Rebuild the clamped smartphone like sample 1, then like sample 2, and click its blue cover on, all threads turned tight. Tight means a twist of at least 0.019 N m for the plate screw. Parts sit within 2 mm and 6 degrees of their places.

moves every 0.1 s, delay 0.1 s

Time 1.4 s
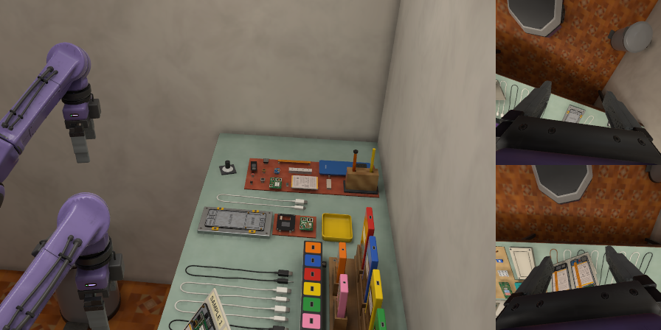C534 R436689413500600500489500599094e401663342 L405666515500600500489500599094e370651449

hold
R500499500 L500499500
R500496500e500496500 L500496500e500496500
R500491500e500491500 L500491500e500491500
R500485500e500485500 L500485500e500485499
R500479500e500479500 L500479500e500479499
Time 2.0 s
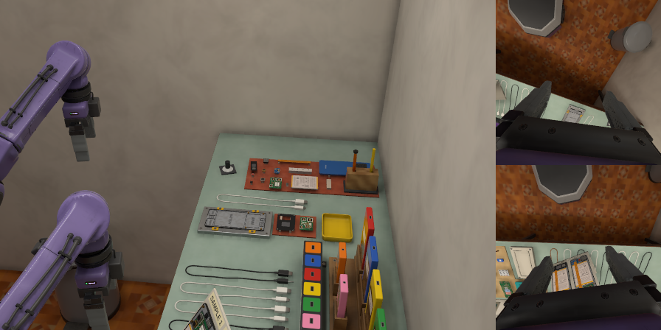C534 R436688413500600500489500599094e401662342 L405665515500600500489500599094e370650450

R500474500e500474500 L500474500e500474500
R500469500e499471501 L500469500e499471501
R500465500e498469502 L500465500e497469504
R500465500e498469502 L500465499e497469504
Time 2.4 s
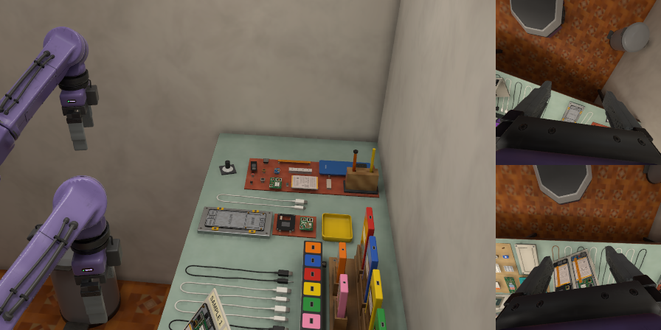C534 R436679413500600500489500599094e401654343 L405657515500600500489500599094e370643450

R500466500e498469502 L500466500e497469503
R500469499e499470500 L499468500e499470501
R500470499e500470500 L500469500e499471501
R500470499e500471500 L500470500e500471500
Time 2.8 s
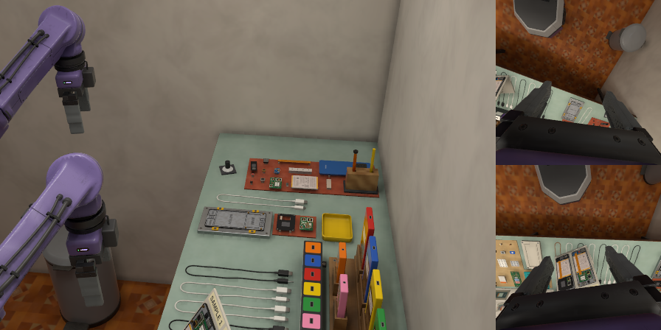C534 R436669413500600500489500599094e400645343 L405646515500600500489500599094e369633451

R499471500e500471500 L500472499e500471499
R500471500e500471500 L500471500e500471500
R500472500e500471500 L500472500e501471499
R500471500e500471500 L500470500e500471500
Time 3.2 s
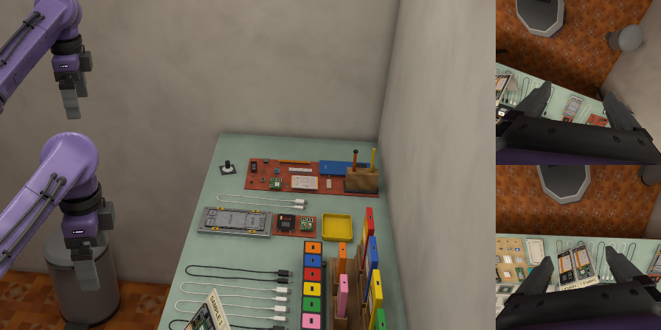C534 R436660413500600500489500599094e400636343 L405637515500600500489500599094e369624451

R500472500e500471500 L500471500e501471499
R500471500e500471500 L500470499e500471500
R500472500e500471500 L500471500e500471499
R500470500e500471500 L500471500e500471500
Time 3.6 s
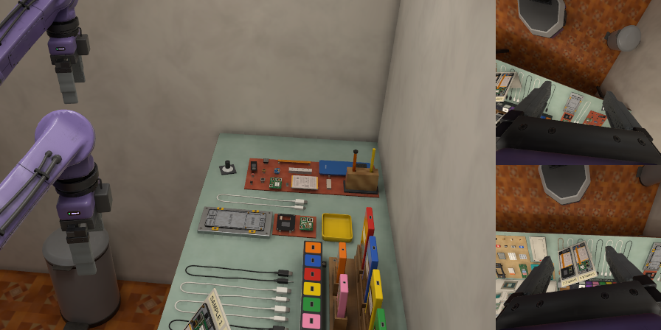C534 R436651413500600500489500599094e400626343 L405627515500600500489500599094e369615451

R500472500e501471499 L500472500e500471499
R500471500e501471499 L500472500e500471499
R500471500e501471499 L500471500e500471499
R500469500e500470500 L500469499e500470500
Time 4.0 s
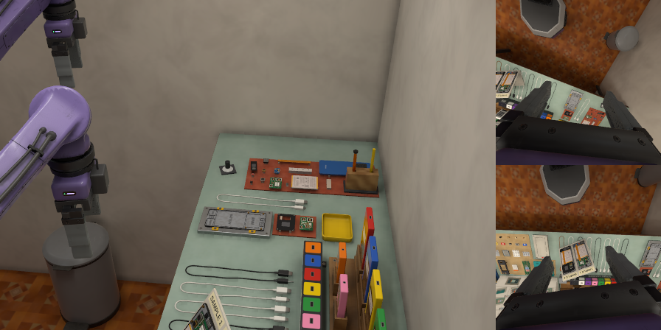C534 R436641413500600500489500599094e400617343 L405619515500600500489500599094e369606451

R500470500e500470500 L499470499e500470500
R500470500e500470500 L499470500e500471500
R500471500e500471499 L499471500e500471500
R500471499e500471500 L500470500e500471500
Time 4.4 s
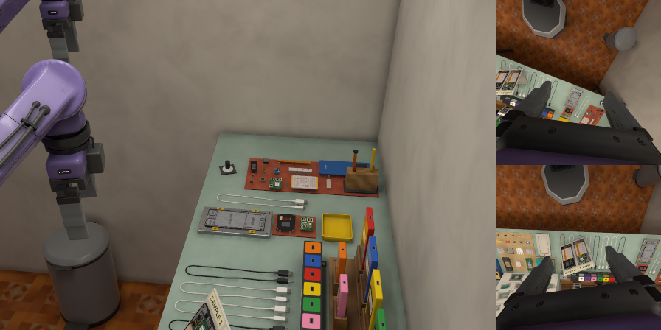C534 R436632413500600500489500599094e400608343 L405609515500600500489500599094e369596451

R500471500e500471499 L500471500e500471500
R500471499e500471499 L500471500e500471500
R499473500e501471499 L500473500e501472498
R499476500e502472497 L500476500e503473496
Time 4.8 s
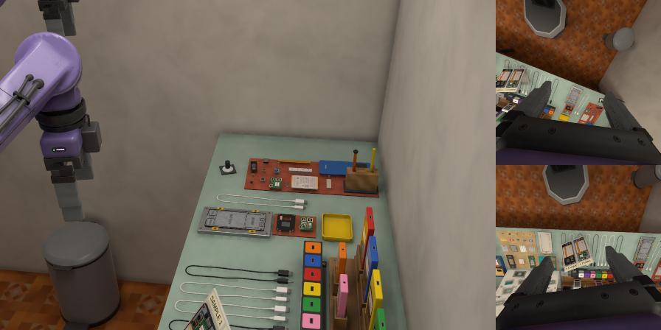C534 R436623413500600500489500599094e400599343 L405600515500600500489500599094e369587451

R500481500e503476497 L500481499e504476495
R500486500e502483497 L500486499e503483496
hold
hold
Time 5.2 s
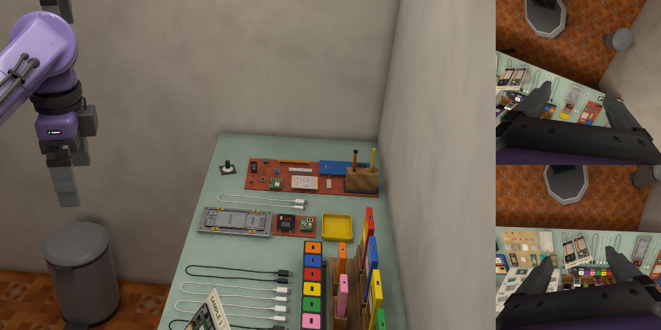C534 R436617413500600500489500599094e401591342 L405594514500600500489500599094e370579449

hold
R500499500
hold
hold
L500500500
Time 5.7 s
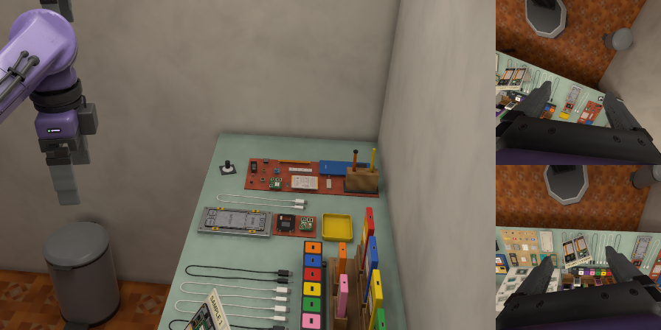C534 R436616413500600500489500599094e401590342 L405593514500600500489500599094e370578449

L502503500499498499500
L506510500497495498500
L511519500494491496500e498499503
L517530500490486494500e496498505
L523540499487481492500e494497506
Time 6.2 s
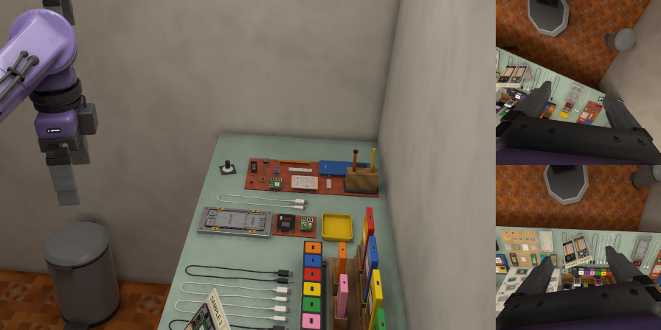C534 R436616413500600500489500599094e401590342 L407596514502600498485503599094e371579449

L527550498485477492500e495498507
L531558495483472492500e495498507
L533567492482469494500e494498508
L533575488481466496500e493498509
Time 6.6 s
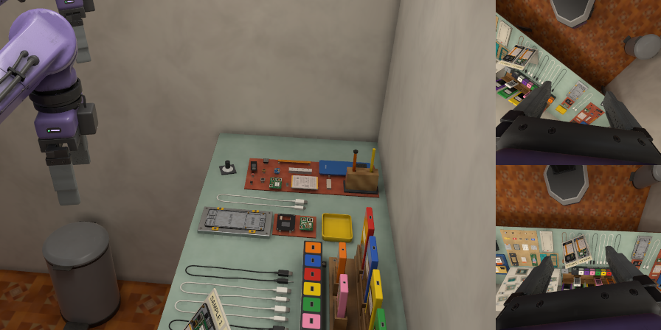C534 R436616413500600500489500599094e401590342 L414610514512598484464519591094e369578451

L530585484483466500500e494498510
L521600481490474507500e497500513
L507613479499489515500e503502515
L493620477508507520500e508505518
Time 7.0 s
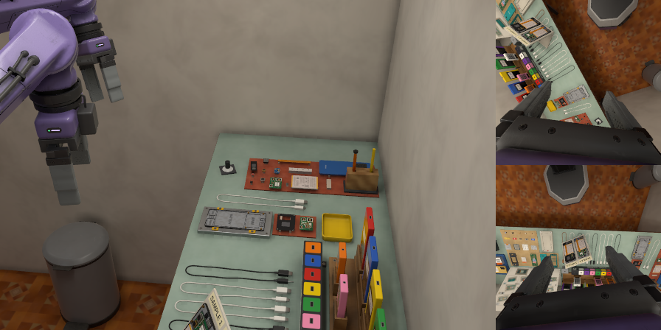C534 R436616413500600500489500599094e401590342 L424636510521594472435535567094e368577455

L483617475513521521500e511507519
L478608473515531517500e511507519
L478596470515537512500e511508518
L481584467514542507500e510507517
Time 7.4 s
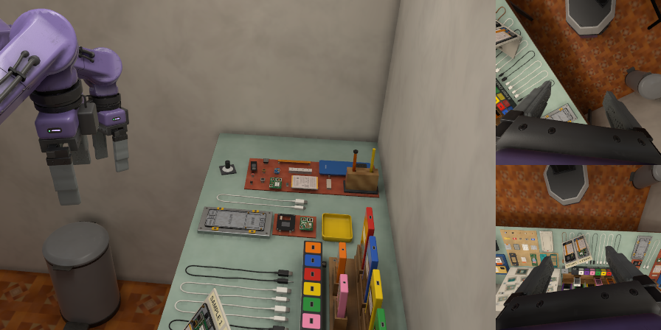C534 R436616413500600500489500599094e401590342 L421673502497598480439514578094e371579461

L486573463511545502500e509508515
L492562459508546498500e508507515
L497551455504544495500e507507513
L500540454501541492500e505506512
